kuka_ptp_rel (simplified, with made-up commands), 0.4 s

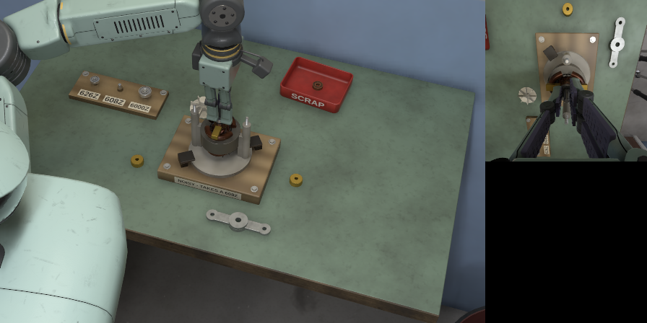R joints -22 113 77 99 65 98 21, 630 -256 149, 1 -1 -100, -98 21 -1, 12. Torso joints 610. Base. Camera -308 -344 1166, 63 3 -78, 8 -100 3

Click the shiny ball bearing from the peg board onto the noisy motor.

PTP_REL {A1 -0.96, A2 2.18, A3 -2.96, A4 -0.52, A5 -0.93, A6 0.92, A7 0.04}
GRIP(49.7)
